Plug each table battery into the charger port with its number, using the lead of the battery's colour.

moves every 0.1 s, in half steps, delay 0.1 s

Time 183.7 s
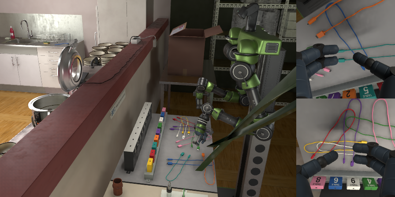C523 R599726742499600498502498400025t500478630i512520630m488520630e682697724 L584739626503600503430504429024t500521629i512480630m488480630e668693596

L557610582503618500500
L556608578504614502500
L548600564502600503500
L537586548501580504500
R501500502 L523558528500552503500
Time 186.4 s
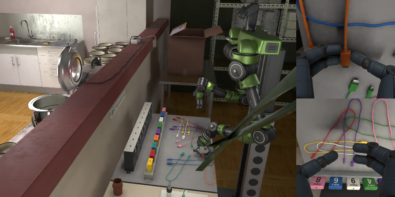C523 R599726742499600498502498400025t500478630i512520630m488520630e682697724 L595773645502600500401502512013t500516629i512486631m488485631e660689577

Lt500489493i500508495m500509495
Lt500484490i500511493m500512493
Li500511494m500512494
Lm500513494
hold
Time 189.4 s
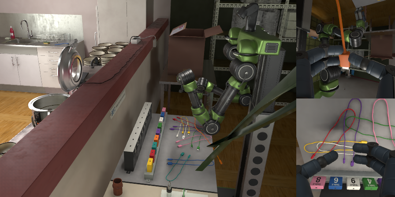C523 R599726742499600498502498400025t500478630i512520630m488520630e682697724 L570642664554551567424496565009t500513626i512488630m488485631e589692615

L513342518513510508500
L516346518510510507500
L518362514507508507500
L517388513506506505500
L513438508
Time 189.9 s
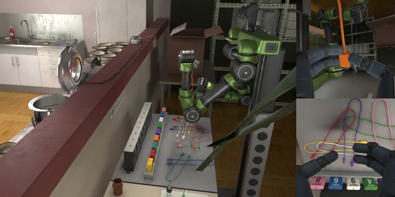C523 R599726742499600498502498400025t500478630i512520630m488520630e682697724 L572614667555550566428488569009t500513626i512488630m488485631e566676617

L508486504
L506518501
L503532498
L503532498
L502532499
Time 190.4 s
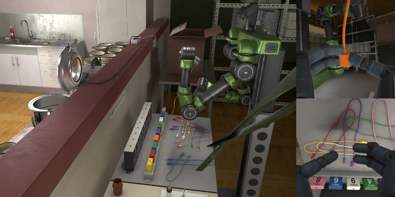C523 R599726742499600498502498400025t500478630i512520630m488520630e682697724 L573613667556549567429487569009t500513626i512488630m488485631e564673618

L503530500
L503528500
L503526500
L503524500
hold
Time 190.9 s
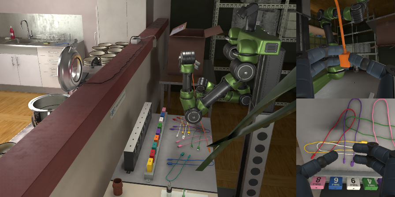C523 R599726743499600498502498400025t500478630i512520630m488520630e682697724 L573619668556549567429487569009t500513626i512488630m488485631e568678618

hold
hold
hold
hold
hold
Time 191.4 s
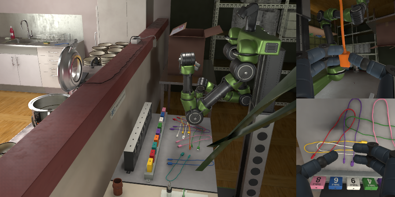C523 R599726742499600498502498400025t500478630i512520630m488520630e682697724 L573620668556549567429487569009t500513626i512488630m488485631e570679618

L504498499
hold
hold
hold
hold
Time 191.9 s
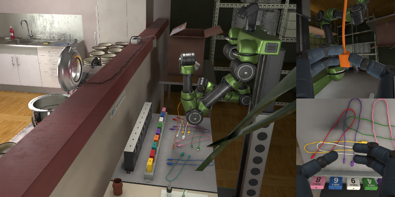C523 R599726742499600498502498400025t500478630i512520630m488520630e682697724 L573620668556549567429487569009t500513626i512488630m488485631e570679618

hold
hold
hold
hold
hold
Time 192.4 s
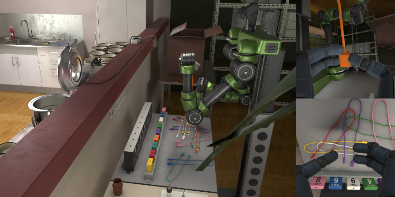C523 R599726742499600498502498400025t500478630i512520630m488520630e682697724 L573620668556549567429487569009t500513626i512488630m488485631e570679618

hold
hold
hold
hold
hold
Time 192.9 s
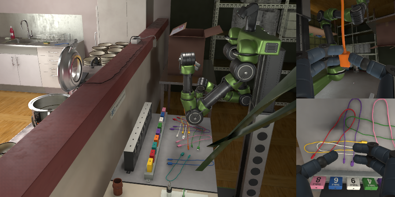C523 R599726742499600498502498400025t500478630i512520630m488520630e682697724 L573620668556549567429487569009t500513626i512488630m488485631e570679618

hold
hold
L486514495506492484500
L466532490512486462500
L440554484520476436500
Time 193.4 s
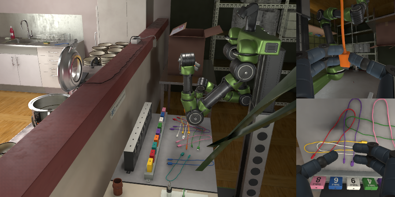C523 R599726743499600498502498400025t500478630i512520630m488520630e682697724 L572621667556547568427488568009t500513626i512488630m488485631e570680617

L423568479528470419500
L414578476531468409500
L411584475533466405500
L408586475533468405500
L406588476534468404500
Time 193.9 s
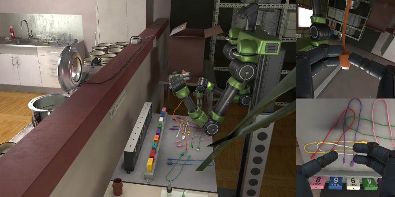C523 R599726742499600498502498400025t500478630i512520630m488520630e682697724 L556634664554497584418524553009t500513626i512488630m488485631e594695613

L405590474536470405500
L404592473537470404500
L402594470538472406500
L402596470538472406500
L401598468540472405500
